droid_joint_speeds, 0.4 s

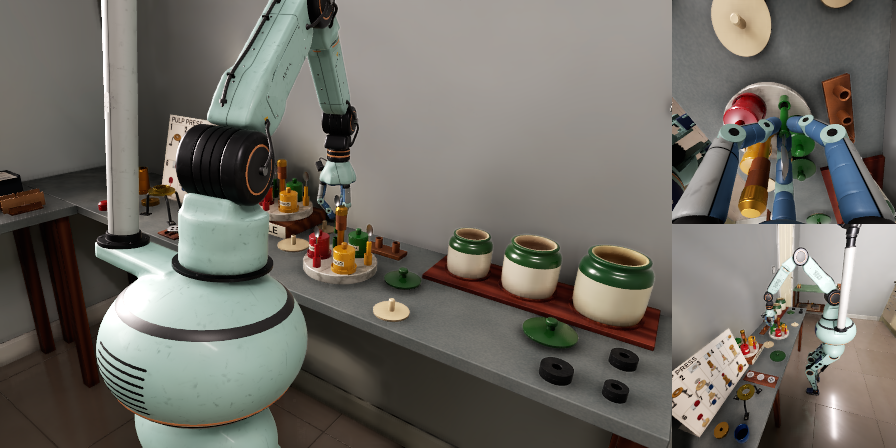R joints -14 33 104 -3 36 67, 464 122 883, -1 -1 -100, 64 -76 0, 7, tips 0 -12 146, 11 6 146, -9 5 147. Torso joints 286. Base. Camera -534 -571 1322, 77 53 -36, 58 -82 2

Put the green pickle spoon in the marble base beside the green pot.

[0.00, 0.04, 0.00, 0.00, -0.04, 0.15, 1.00, 0.000, 0.000, 0.000, 0.000, 0.000, 0.000, 0.000, 0.000, 0.000, 0.000, 0.000, 0.000, 0.000]
